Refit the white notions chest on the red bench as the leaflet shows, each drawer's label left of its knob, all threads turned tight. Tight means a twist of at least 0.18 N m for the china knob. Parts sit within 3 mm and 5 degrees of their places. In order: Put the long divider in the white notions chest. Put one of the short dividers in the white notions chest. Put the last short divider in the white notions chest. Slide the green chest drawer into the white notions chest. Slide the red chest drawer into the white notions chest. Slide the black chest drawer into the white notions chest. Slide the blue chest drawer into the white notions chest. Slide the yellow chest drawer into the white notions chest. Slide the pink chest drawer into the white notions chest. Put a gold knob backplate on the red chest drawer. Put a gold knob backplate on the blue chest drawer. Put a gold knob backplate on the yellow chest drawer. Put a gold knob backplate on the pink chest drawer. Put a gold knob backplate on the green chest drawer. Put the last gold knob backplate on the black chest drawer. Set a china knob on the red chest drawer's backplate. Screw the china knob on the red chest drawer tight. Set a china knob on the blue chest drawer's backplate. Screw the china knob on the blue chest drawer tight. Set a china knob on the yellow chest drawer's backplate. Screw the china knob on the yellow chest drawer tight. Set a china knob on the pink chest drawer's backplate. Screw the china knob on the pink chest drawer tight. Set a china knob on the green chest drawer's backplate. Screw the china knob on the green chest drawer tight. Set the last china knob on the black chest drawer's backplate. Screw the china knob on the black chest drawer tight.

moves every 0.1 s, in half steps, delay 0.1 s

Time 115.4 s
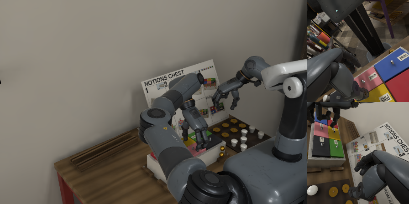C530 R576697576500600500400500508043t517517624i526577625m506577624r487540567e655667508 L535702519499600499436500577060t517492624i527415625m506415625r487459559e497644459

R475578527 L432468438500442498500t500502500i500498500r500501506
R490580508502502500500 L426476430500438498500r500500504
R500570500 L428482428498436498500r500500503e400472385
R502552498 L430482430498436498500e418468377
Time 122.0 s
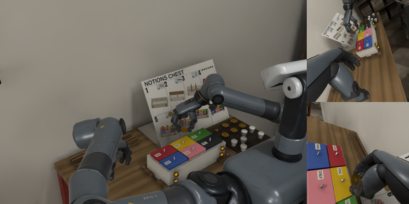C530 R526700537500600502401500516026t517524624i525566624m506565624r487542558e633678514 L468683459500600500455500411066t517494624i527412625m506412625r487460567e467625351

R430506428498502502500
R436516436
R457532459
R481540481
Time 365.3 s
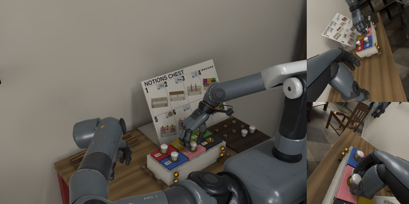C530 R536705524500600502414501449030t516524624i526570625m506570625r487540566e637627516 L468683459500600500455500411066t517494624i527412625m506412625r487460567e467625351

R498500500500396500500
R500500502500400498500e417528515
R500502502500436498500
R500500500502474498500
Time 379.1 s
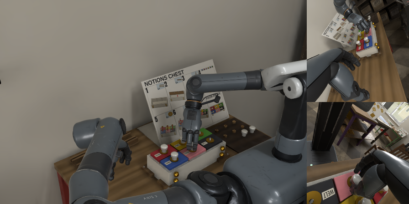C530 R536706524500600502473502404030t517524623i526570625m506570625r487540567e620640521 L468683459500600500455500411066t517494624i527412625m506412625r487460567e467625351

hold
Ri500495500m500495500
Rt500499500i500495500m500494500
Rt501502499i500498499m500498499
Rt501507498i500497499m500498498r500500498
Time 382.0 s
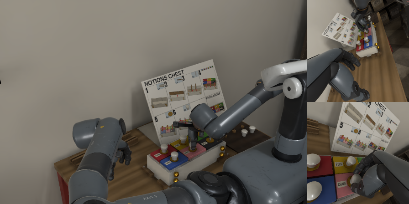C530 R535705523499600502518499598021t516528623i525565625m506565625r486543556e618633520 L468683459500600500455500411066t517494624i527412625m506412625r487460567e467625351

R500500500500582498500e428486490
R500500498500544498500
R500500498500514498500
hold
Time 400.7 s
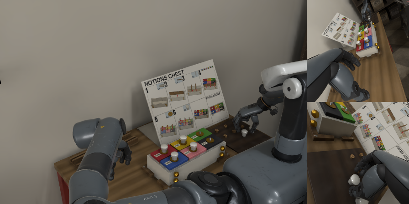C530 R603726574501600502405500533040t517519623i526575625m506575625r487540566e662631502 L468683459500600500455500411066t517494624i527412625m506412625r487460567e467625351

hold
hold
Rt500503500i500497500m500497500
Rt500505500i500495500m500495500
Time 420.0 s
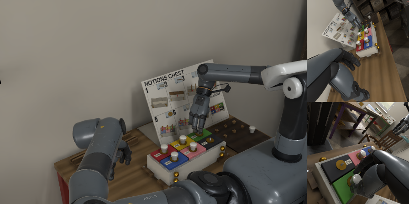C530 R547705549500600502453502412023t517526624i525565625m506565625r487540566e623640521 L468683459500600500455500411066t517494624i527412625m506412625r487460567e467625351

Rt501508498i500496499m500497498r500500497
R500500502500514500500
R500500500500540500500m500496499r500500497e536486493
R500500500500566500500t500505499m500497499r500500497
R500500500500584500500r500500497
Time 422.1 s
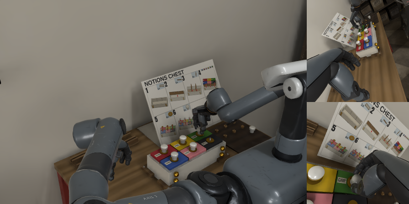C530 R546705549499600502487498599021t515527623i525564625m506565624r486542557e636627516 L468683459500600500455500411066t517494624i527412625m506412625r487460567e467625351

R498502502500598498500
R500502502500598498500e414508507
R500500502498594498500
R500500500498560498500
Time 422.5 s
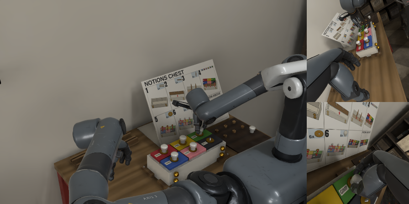C530 R546705550499600502557499582021t516527623i525564625m506565624r486542557e617628519 L468683459500600500455500411066t517494624i527412625m506412625r487460567e467625351

R500502498498522498500
hold
hold
hold
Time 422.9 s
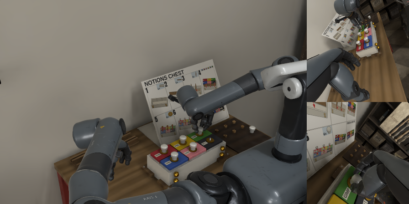C530 R546705550499600502576499564021t517527623i525564625m506565624r486542557e611629519 L468683459500600500455500411066t517494624i527412625m506412625r487460567e467625351

hold
R500500500500494500500t501504500i500498500m500499500
R500500500500484500500t500501500i500499500m500499500
R500500500500460500500t500499500i500501500m500501500
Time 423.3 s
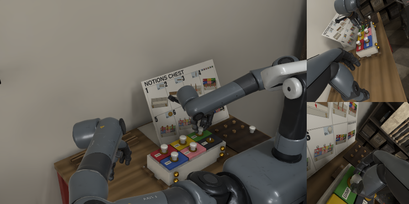C530 R546705550500600502574499567022t517527623i525565625m506565624r486542557e612629519 L468683459500600500455500411066t517494624i527412625m506412625r487460567e467625351

R500500500500436500500t500498500i500501500m500502500
R500500500500416500500t500498500i500502500m500503500e566486494
R500500500500402500500
R502500498500396500500
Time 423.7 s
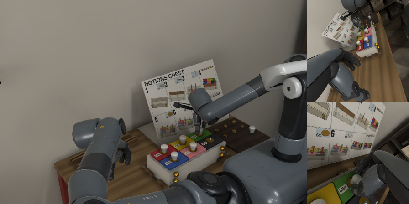C530 R546705550500600502530498595026t517525623i525567625m506568624r486542557e621628519 L468683459500600500455500411066t517494624i527412625m506412625r487460567e467625351

R504502498500394500500i500502500m500501500r500499504e593498477
R502500500500394502500m500501500r500498506
R500498500498398502500r500498507
R502498500500408500500r500499505e547492477
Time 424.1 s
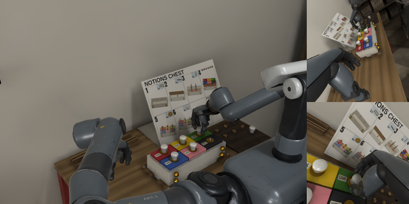C530 R546705549501600502452499588028t517524623i525569625m506569624r487541561e641627514 L468683459500600500455500411066t517494624i527412625m506412625r487460567e467625351

R502498502500418502500r500500504
R500498502498424502500e506472488
R502500502500434500500
R502498504502442500500r500500501
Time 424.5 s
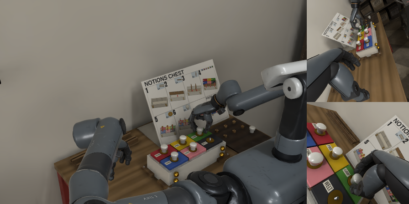C530 R547705549500600502410499544028t517524623i526569625m506569624r487540566e647624510 L468683459500600500455500411066t517494624i527412625m506412625r487460567e467625351

R500500502500444500500e490508508
R498498500500438500500e494536516
R500500498500432498500e491556522
R502500500498428500500e483558523
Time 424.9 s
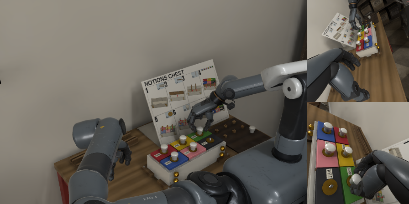C530 R547705550500600503400500501028t517524623i526569625m506569624r487540567e645626512 L468683459500600500455500411066t517494624i527412625m506412625r487460567e467625351

R502500500498416500500
R500500500500404500500
R498500498500396498500
R500500500500396498500e407530523
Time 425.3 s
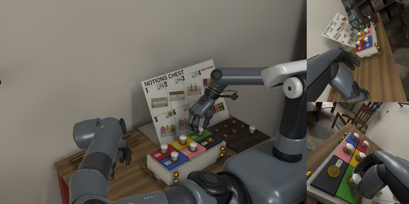C530 R547705550500600502420501440028t517524623i526569625m506569624r487540567e637637518 L468683459500600500455500411066t517494624i527412625m506412625r487460567e467625351

R500500500500426498500
R500500500500468498500
hold
hold
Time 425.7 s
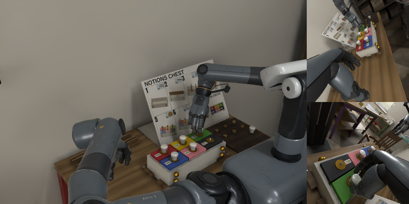C530 R547705550500600502454501411028t517524623i526569625m506569624r487540567e623642521 L468683459500600500455500411066t517494624i527412625m506412625r487460567e467625351

hold
hold
Rt500503500i500495499m500496500
Rt500504500i499494499m500495500
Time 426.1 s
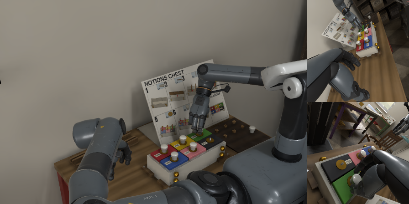C530 R547706550500600502453502412028t517524623i526569625m506569624r487540567e623642521 L468683459500600500455500411066t517494624i527412625m506412625r487460567e467625351

Rt500504500i499494500
Rt500499500i500501500m500495500
Rt500502500i500499500m500499500
Rt501506499i500497499m500498499r500500498
R502500500500508500500i500497499m500499499r500500497
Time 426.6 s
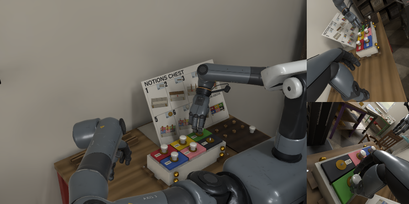C530 R547705549500600502453502412023t517526624i525566625m506564625r487540567e623641521 L468683459500600500455500411066t517494624i527412625m506412625r487460567e467625351

R502500500500532500500t501507499i500497499m500497499
R500500500502560500500r500500497
R502500500502580500500r500500497e571472482
R502500498500590502500i500496500r500500497
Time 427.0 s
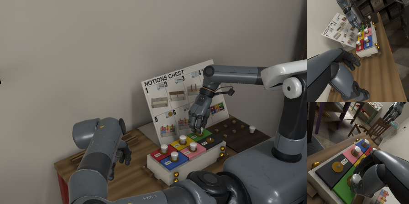C530 R547706550501600503428503431021t517527624i525565625m506565625r487540563e630640520 L468683459500600500455500411066t517494624i527412625m506412625r487460567e467625351

R500502500500592502500t500507498i500496499r500500497
R500502500500590500500t501508498i500495499m500496499e553458472
R500502500500580500500r500501498
R500502500500570502500r500501498
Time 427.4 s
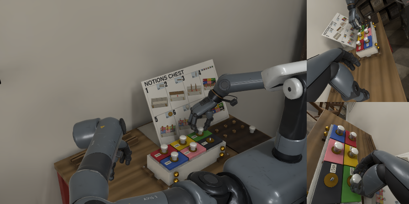C530 R547705550501600502400502491021t517528623i525565625m506565625r487540560e643632514 L468683459500600500455500411066t517494624i527412625m506412625r487460567e467625351

R500502500500564502500r500501498
R500500500500564500500r500501498e510484490
R498500500500564500500
R498502500502568502500
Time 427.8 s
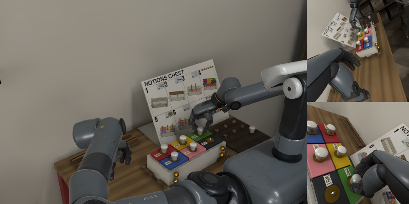C530 R547705549501600502408500539021t517527623i525565625m506564625r487542557e648627511 L468683459500600500455500411066t517494624i527412625m506412625r487460567e467625351

R498502500502580502500
R498500500500592500500e471510517
R498500502500596500500
R498502502502596500500
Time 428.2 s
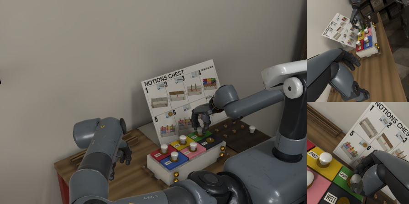C530 R547705549500600501448499585021t516527623i525565625m506564625r487542557e646630512 L469683459500600500455500411066t517494624i527412625m506412625r487460567e467625351

R498502502500598500500e423502526
R498500502500598500500
R498500502500598498500
R498500502500598498500e409508515
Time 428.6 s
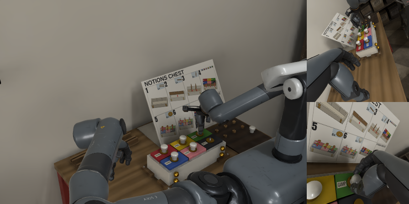C530 R546705549499600502518498598021t516527623i525565625m506564625r487542557e631631518 L468683459500600500455500411066t517494624i527412625m506412625r487460567e467625351

R498500500500596498500
R500500500500588498500
R500502500498552498500
R500500500498518498500
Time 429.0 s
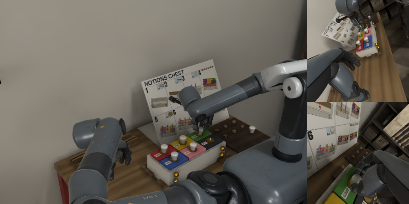C530 R546705550499600503575499567021t516527623i525565625m506564625r487542557e615633520 L468683459500600500455500411066t517494624i527412625m506412625r487460567e467625351

R500500498
Rt502507498i500497499r500501500
Rt501504499i500498499m500498499
R500500500500492500500t500501500i500499500m500499500r500499500e502492498
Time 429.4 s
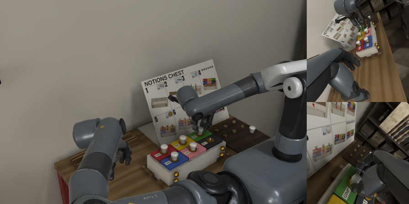C530 R546705549500600502577499564021t517527623i525565625m506564625r486543557e613634520 L468683459500600500455500411066t517494624i527412625m506412625r487460567e467625351

R500500500500480500500t500499500i500501500m500501500r500499500
R500500500500458500500t500499500i500501500m500502500
R500500500500434500500t500498500i500502500m500502500
R500500500500414500500t500497500i500502500m500503500e570484492
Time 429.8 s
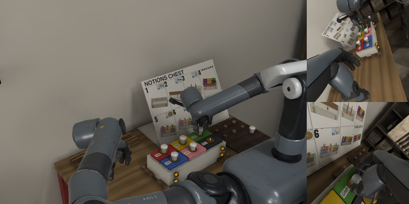C530 R546705549500600502559498581024t517526623i525566625m506566625r487542557e616633520 L468683459500600500455500411066t517494624i527412625m506412625r487460567e467625351

R502500498500402500500i500503500
R502498498500396500500i500502500
R502500498498394500500t500501500m500502500r500499504
R502500500498396500500t500501500r500499505e579494472
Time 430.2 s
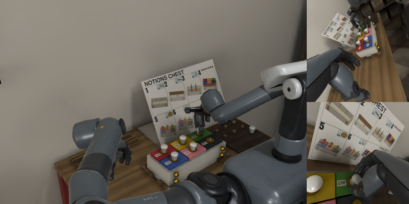C530 R546705549501600502488498599029t517523623i526569625m506568625r487542557e633631517 L468683459500600500455500411066t517494624i527412625m506412625r487460567e467625351

R502500500500398502500r500499505
R500498500500406502500r500500506
R502500502500414500500r500499505e523476483
R502500504498424500500
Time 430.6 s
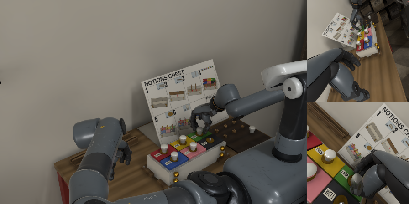C530 R547706549501600502424499565029t517524623i526569625m506570625r487541564e647630512 L468683459500600500455500411066t517494624i527412625m506412625r487460567e467625351

R500498504498434500500
R500498502500438500500
R502498502500440500500
R500498500500436500500e490534516
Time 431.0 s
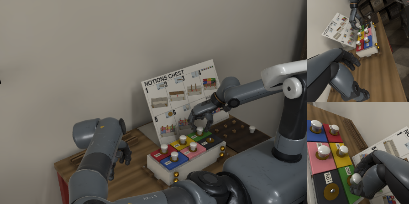C530 R547705550501600502402500521029t517524623i526569625m506570625r487540566e646625511 L468683459500600500455500411066t517494624i527412625m506412625r487460567e467625351

R500500498500428500500e487556522
R502502498498424500500
R500500498498412500500
R500500500500398500500
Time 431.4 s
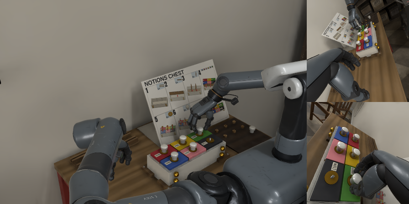C530 R548706550500600502406501467029t517524623i526569625m506570625r487540566e643634515 L469683459500600500455500411066t517494624i527412625m506412625r487460567e467625351

R500500500500394498500e411532527
R500502500500404498500
R498500500500442498500
R502502500500480498500
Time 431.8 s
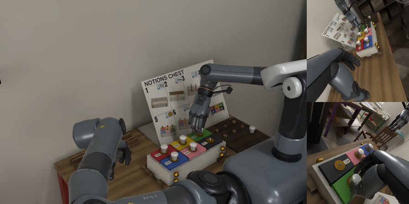C530 R547706550499600502450501413029t517524623i526569625m506570625r487540566e626641521 L468683459500600500455500411066t517494624i527412625m506412625r487460567e467625351

hold
hold
hold
Ri500499500m500499500
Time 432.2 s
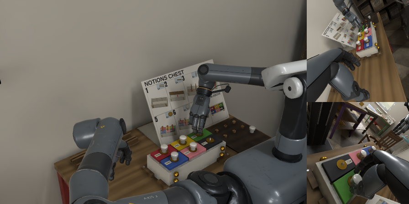C530 R548706550500600502453502411029t517524623i526569625m506570625r487540566e623642521 L469683459500600500455500411066t517494624i527412625m506412625r487460567e467625351

Rt500505500i499494500m500494500
hold
Ri499494500m500494500
Rt500501499i500498499m500498499
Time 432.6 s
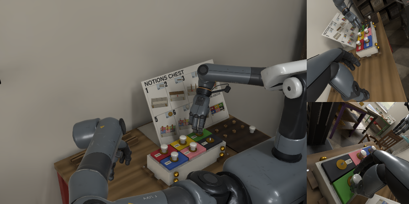C530 R547706550500600502453502412023t517526624i525566625m506566625r487540566e623642521 L468683459500600500455500411066t517494624i527412625m506412625r487460567e467625351

R500500500t501506498i500497498m500497498r500501499
Rt501509498i500496499m500497498r500500497
R500498500500518500500
R500498498500544500500t501508499i500496499r500500497
R500498498500568500500t501507499r500500497e562478486
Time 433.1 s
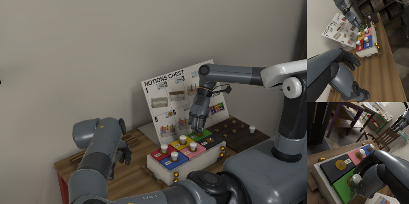C530 R547706550501600502445502417021t517527623i525565625m506565625r487540564e625642521 L468683459500600500455500411066t517494624i527412625m506412625r487460567e467625351

R500500498500586500500r500500497
R500500500500594500500
R500500500502594500500r500500497e563460472
R500500500502584500500e547452471
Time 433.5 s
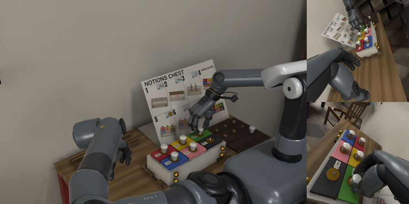C530 R547706550502600502406502467021t516527623i525565625m506565625r487540560e639636517 L468683459500600500455500411066t517494624i527412625m506412625r487460567e467625351

R500500500500574502500
R500500500500568502500r500501499
R500500500500564502500
R500500498500564502500e508490492
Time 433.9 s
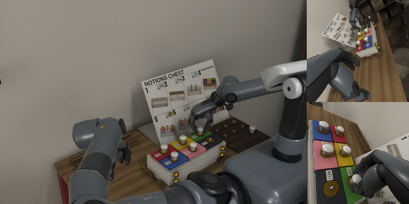C530 R547705549501600502402501521021t516527624i525565624m506565625r487541558e647629512 L468683459500600500455500411066t517494624i527412625m506412625r487460567e467625351

R498498498500564502500r500501499
R498498500502572500500
R498500502502586500500
R498500502502594502500
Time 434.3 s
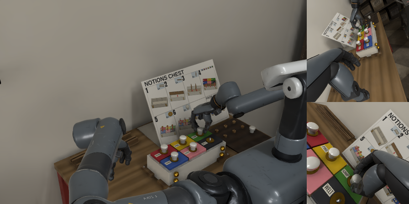C530 R547705549501600502426500567021t516527624i525565624m506565625r487542557e648629511 L468683459500600500455500411066t517494624i527412625m506412625r487460567e467625351

R498498502502596502500e445508524
R498498502500598500500
R498500502500598500500e419500525
R498500502502596500500
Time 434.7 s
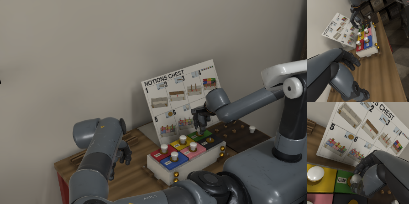C530 R547705549500600501489499599021t516527624i525565624m506565625r487542557e638631516 L468683459500600500455500411066t517494624i527412625m506412625r487460567e467625351

R500498502502598498500
R500498500500598498500e414508511
R498500500498596500500
R498498500500574500500
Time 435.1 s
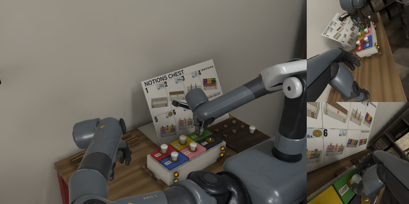C530 R546705549500600502558498581021t516527623i525565624m506565625r487542557e620632520 L468683459500600500455500411066t517494624i527412625m506412625r487460567e467625351

R500498498500536498500
R500500498498510498500
hold
Rt503507498r500501499
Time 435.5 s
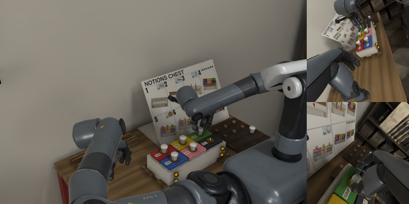C530 R546705549500600502577499564021t516527623i525565624m506565625r487542557e613634520 L468683459500600500455500411066t517494624i527412625m506412625r487460567e467625351

hold
hold
R500498500
hold
